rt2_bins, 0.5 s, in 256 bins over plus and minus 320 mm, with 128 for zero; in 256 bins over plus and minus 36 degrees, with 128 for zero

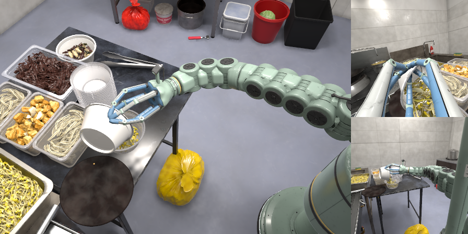R 371 740 235, -34 94 10, 36 22 -90, 0, tips 0 -2 191, 6 -2 191, 5 6 190, -5 7 191, -6 -2 194. Camera -115 715 905, 53 -18 -83, -31 -95 1

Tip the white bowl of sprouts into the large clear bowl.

0 143 119 136 153 173 120 173 128 128 128 128 128 128 128 128 128 128 128 128 128 128 128
